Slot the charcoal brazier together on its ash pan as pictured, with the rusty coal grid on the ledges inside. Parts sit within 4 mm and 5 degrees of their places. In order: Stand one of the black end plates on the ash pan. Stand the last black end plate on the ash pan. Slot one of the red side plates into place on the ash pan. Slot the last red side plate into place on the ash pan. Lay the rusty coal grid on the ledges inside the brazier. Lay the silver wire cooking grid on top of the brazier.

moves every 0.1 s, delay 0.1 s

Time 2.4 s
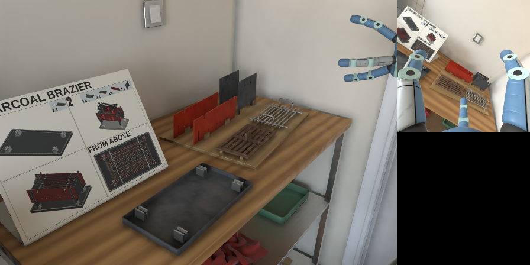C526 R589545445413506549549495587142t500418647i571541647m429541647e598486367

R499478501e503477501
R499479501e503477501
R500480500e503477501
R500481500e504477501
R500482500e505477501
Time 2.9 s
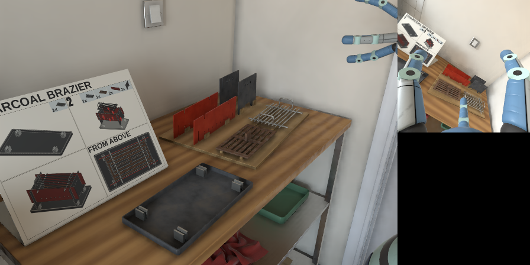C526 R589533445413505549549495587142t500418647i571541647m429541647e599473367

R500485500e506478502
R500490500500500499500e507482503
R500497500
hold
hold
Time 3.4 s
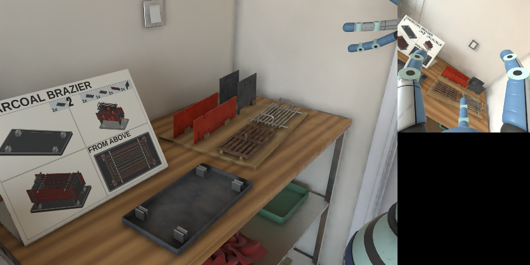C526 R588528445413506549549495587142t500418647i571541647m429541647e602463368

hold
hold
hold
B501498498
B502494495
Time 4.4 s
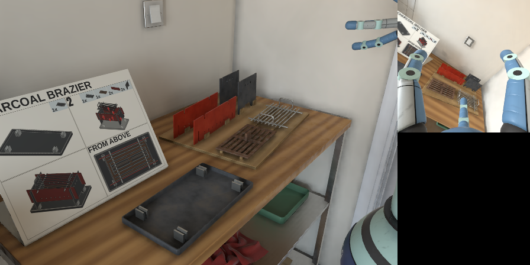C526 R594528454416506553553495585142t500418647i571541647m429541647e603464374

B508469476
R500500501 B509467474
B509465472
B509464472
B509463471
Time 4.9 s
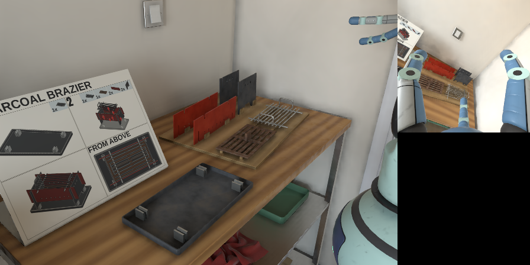C526 R605528472421506561561495579142t500418647i571541647m429541647e607464391

B509463470
B509463470
B509464472
B509465473
B508468474
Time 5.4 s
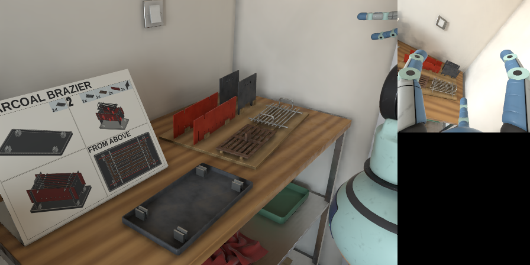C526 R621528491428506569569495572142t500418647i571541647m429541647e614464411

B507470476
B507474479
B506477482
B505481485
B504485488
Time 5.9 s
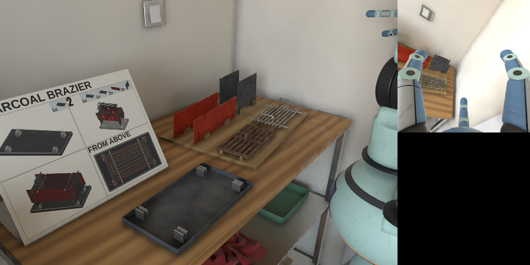C526 R634528504434506575575495566142t500418647i571541647m429541647e620464425

B503489491
B502494495
hold
hold
hold
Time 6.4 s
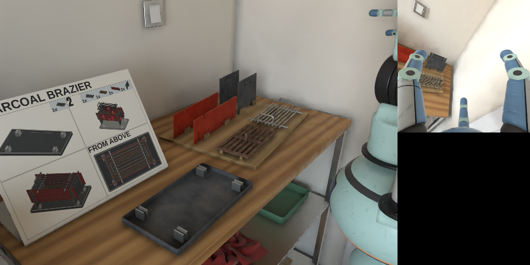C526 R638528507436506577576495564142t500418647i571541647m429541647e623464430

hold
hold
R494503504498500498500t500509500i492495500m508495500
R486506508496501497500t500512500i490494500m510494500
R477510515492502494500t500511500i490495500m510495500
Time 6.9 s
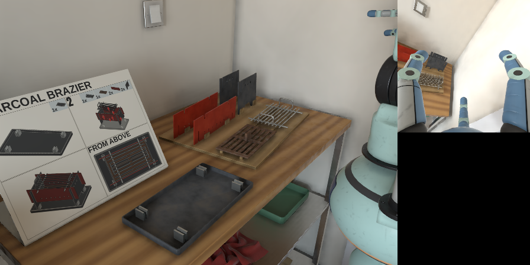C526 R636529508436509577576495564137t500423647i566538647m434538647e622463429

R469514520489502492500t500508499i491495499m509495499
R463517524488502490500t500506500i491495500m509495500
R460520527487503489500t500505500i491494500m509494500
R458521528486504488500t500506500i490494500m510494500
R458522527485504488500t500507500i490494500m510494500
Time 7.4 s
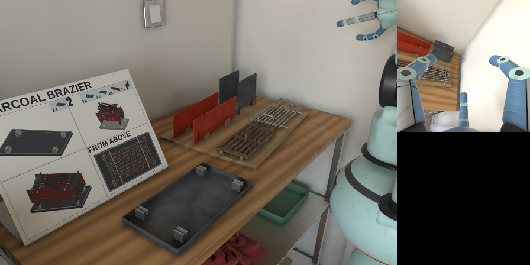C526 R617538521443535574578496562107t500436647i552530647m448530647e610463423

R459522528486503488500t500508500i490495500m510495500
R459523529487503489500t500508500i490494500m510494500
R460524528487504489500t500508500i496498500m504498500
R460524528488504489500t500508500i496498500m504498500
R460524529489504490500t500508500i497499500m503499500
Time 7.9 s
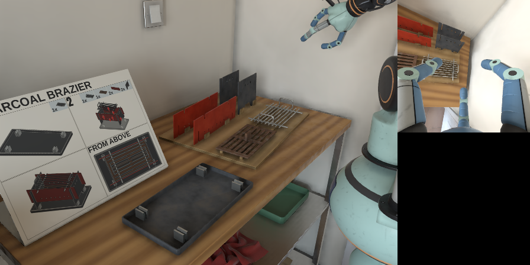C526 R595552536458564564581495558080t500448647i540523647m460523647e610463424

R459525530489504490500t500501499i495497499m505497499
R459526531490505491500t500509499i484491497m515491497
R459526531491505492500t500503500i497498500m503498500
R459526530492504492500t500513498i489493497m511493497
R459526530492504492500t500501500i508504501m493504501
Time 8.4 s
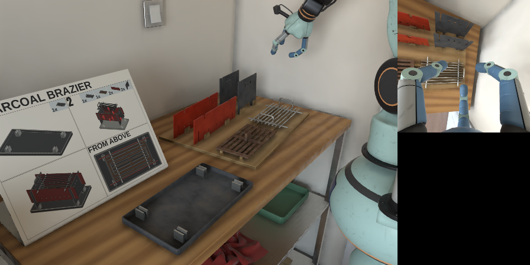C526 R574567551475582552585492553059t500457646i530518646m470518646e605467445

R460527529492505492500m493504501
R461527528493505493500
R464526527494504493500t500498501
R468523524494504493500
R476517518496503495500
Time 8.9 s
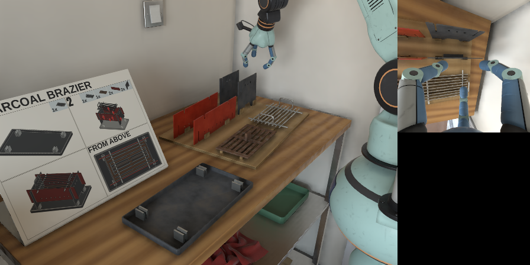C526 R553582567492591541587486547069t500458646i537521646m463521647e590482469

R484512512498502497500
R493505505
R498502501
hold
hold
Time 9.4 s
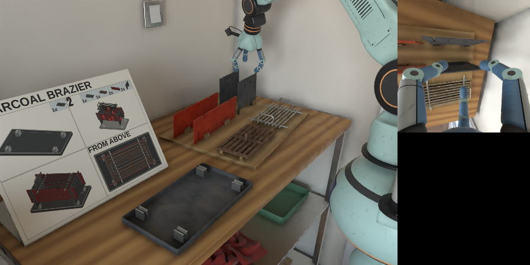C526 R547586571497593538588484545069t500457647i537521646m463521647e583491477

R501506500500501500500t500505500i491495500m504498500
R502513500
R502517501t500505500i496498500m504498500
R502518501500501500500t500505500i497498500m504497500
R502518500t500505500m504497500
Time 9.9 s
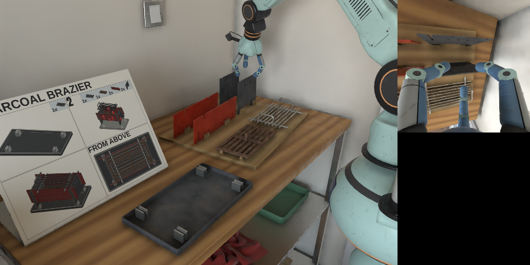C526 R548592571498593538588484544058t500462647i530517646m467519647e582492478

R501517500t500510500i493496500m509495500
R500516500t500512500i490495500m511494500
R500513500t500505500i494497500m508496500
R500508499t500507498i491495497m509495497
Rt500503500i497498500m503498500
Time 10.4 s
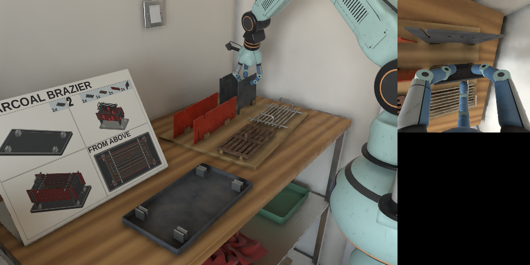C526 R549600571498593538589484544035t500474647i522513646m478513647e581496481

Rt500508497i492495496m509495496
Rt500502501i499499502m501499502
Rt500503501i498499501m502499501
Rm501500502
Rt500504500i497498500m504498500
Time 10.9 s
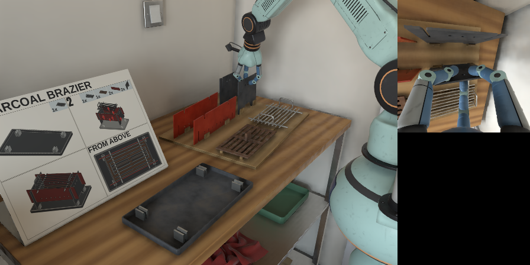C526 R549600571498593538589484544023t500480647i517509646m483510646e581496481

Rt500505500i496498500
Rt500505500m504497500
Rt500505500i496498500m504498500
Rt500505500i496498500m504498500
Rt500505500i496498500m504497500
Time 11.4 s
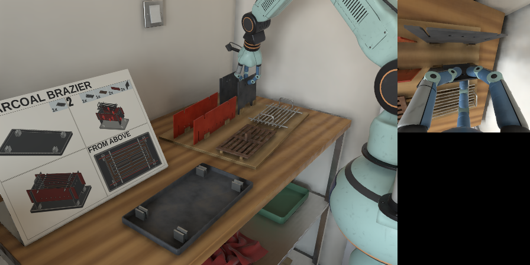C526 R549600571498593538589484544011t500487647i512507646m488507647e581496481

Rt500505500i496498500m504497500
Rt500506500i496498500m500500499
Rt500506499i496497500m500500499
Ri495497500
Ri498499499m503498499
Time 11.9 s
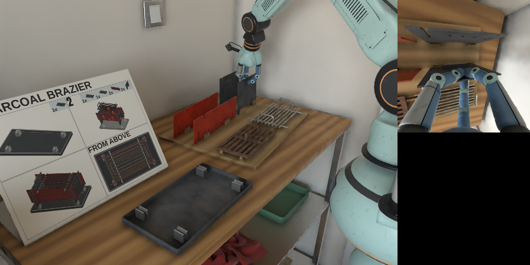C526 R548600571498593538589484544004t500493647i507504647m488507647e581496481

Rt500512493i487492491m515491492
Rt500521487i477486481m525485482
Rt500526482i471483474m531482475
R500499501
R500494501
R499487501i473483475
R499480500
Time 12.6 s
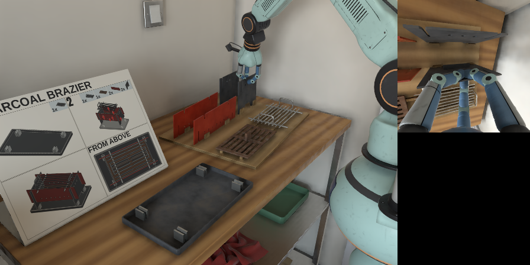C526 R549600571498593537589484544000t500495646i505504646m490506646e581496481

R500475499
R500477500
R500483500
R500491500
hold
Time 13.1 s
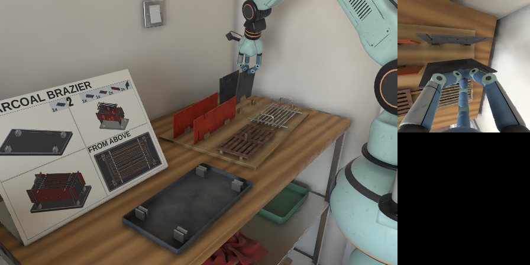C526 R548589571498593538589484544000t500495646i505504646m491505646e583492478

hold
R495495494500498500500
R490491488500496500500
R482485479500494499500
R476480471500492499500
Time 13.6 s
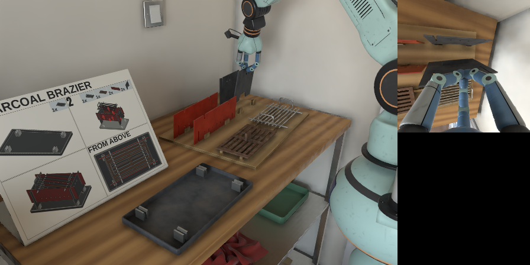C526 R546587569497593538587484546000t500495646i505504646m491505646e583490476

R473477466500490499500
R471477463500489499500
R472478460499488498500
R472478458499487498500
R474479457499487499500
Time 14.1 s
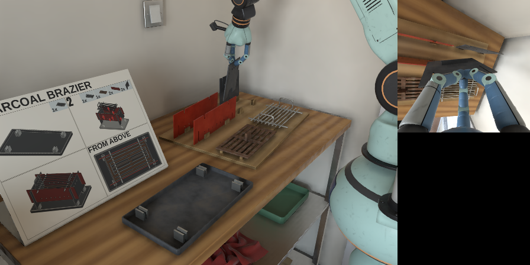C526 R531576550492593537576482562000t500495646i505504646m491505646e581481463

R476481455500487499500
R480484452500485498500
R483487450500484498500
R487489449500484498500
R491491448499483498500
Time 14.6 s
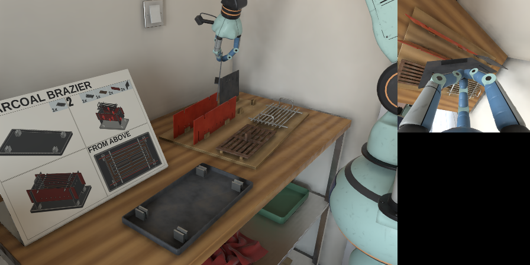C526 R519567525486593535556479580000t500495646i505504646m491505646e583473448

R494493447500483498500
R495494446500483498500
R497495445500482498500
R500496447500482499500
R501497446500482499500
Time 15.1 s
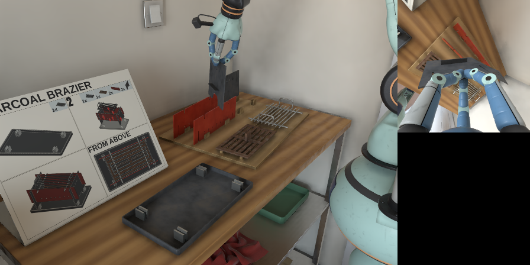C526 R515564496479593530527476593000t500495646i505504646m491505646e592467433

R501498446500482498500
R500499446500482498500
R499499446500482499500
R498499447501482499500
R498500448501483499500
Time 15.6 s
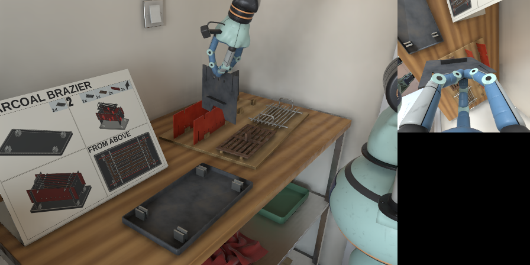C526 R514564466472593524493474596000t500495646i505504646m491505646e603463424

R498500451500484499500
R497500457500485499500
R498500468500489499500
R498500479500493500500
R499499490
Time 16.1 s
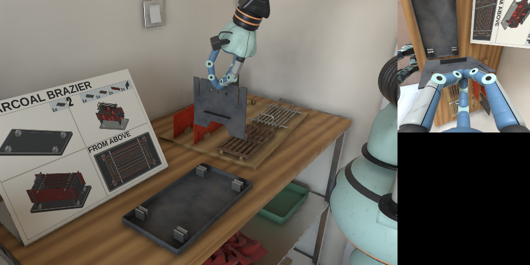C526 R513564442468593518467471590000t500495646i505504645m490505646e608463421

R500499497499499500500
hold
hold
R502507498501500501500
R503516497
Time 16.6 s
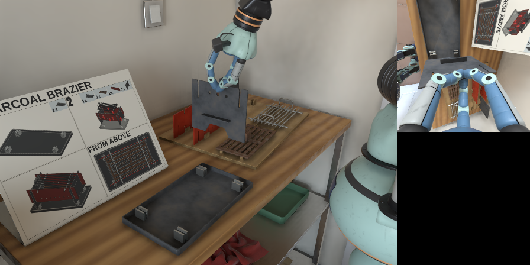C526 R513564439467593516464472589000t500495646i505504645m490505646e608463421

R504528496503499502500
R506537496504499503500
R508540494504499504500
R508538493503499504500
R507532494
